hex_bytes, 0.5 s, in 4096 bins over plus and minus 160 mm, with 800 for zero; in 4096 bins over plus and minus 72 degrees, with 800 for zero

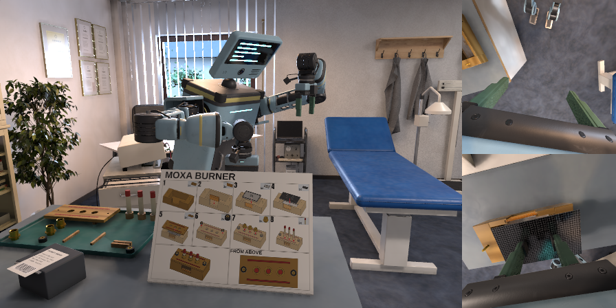R 33 372 1117, -1 100 0, -99 -1 12, 53. L 313 139 1443, 0 100 0, 62 0 79, 110. Base. Camera 512, 0 21 98, 100 1 0

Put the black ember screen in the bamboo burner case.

79368A9B68008008009B9800800800800800800000800800800
